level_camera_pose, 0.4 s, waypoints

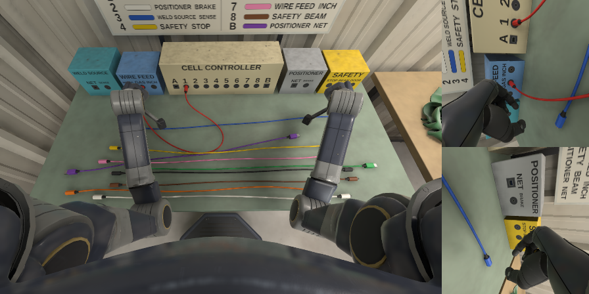R 434 531 439, 69 72 9, -13 1 99, 12, tips 15 28 124, 15 66 125, 7 44 74, -10 40 66, -22 39 60. L -323 529 433, -66 74 13, -28 -8 -96, 12, tips 16 -28 124, 15 -66 126, 6 -43 74, -10 -40 66, -21 -39 60. Base. Head 0 63. Camera 621, 0 89 45, 100 0 0
R608633360569572509487501599012t500500500i500500500m500500500r500500500l500500500 L419632358434574513472492404012t500500500i500500500m500500500r500500500l500500500 B500500500 E500500

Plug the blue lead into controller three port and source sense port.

R616640363570571499501500600012t501500500 L419640349430571503496500400012i501501500m500499500
